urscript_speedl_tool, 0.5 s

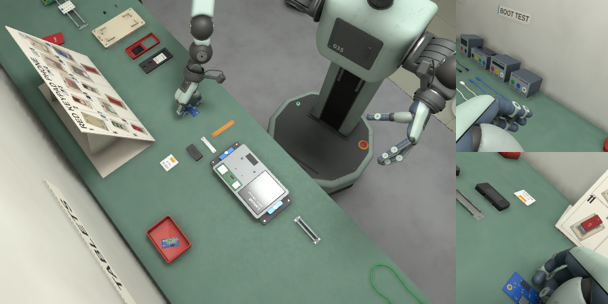R -141 1073 610, 14 98 -14, -76 2 -65, 19, tips 14 17 91, 14 62 91, 6 36 62, -9 34 55. L 306 752 352, -87 48 -7, -14 -11 98, 81, tips 13 10 103, 18 -89 104, 3 -89 105, -11 -90 102. Base. Camera 1911, -2 92 39, 100 2 0

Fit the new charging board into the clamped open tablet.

speedl(in_tool([0.000, 0.000, 0.000, 0.00, 0.00, 0.00]), a=5) # right
rq_move(225) # right
set_thumb([0.001, 0.008, 0.000]) # right
set_index([0.003, -0.016, -0.001]) # right
set_middle([0.000, 0.000, 0.000]) # right
set_ring([0.000, 0.000, 0.000]) # right
speedl(in_tool([0.000, 0.000, 0.000, 0.00, 0.00, 0.00]), a=5) # left
rq_move(0) # left
set_thumb([0.000, 0.000, 0.000]) # left
set_index([0.000, 0.000, 0.000]) # left
set_middle([0.000, 0.000, 0.000]) # left
set_ring([0.000, 0.000, 0.000]) # left
set_base([0.000, 0.000, 0.000])
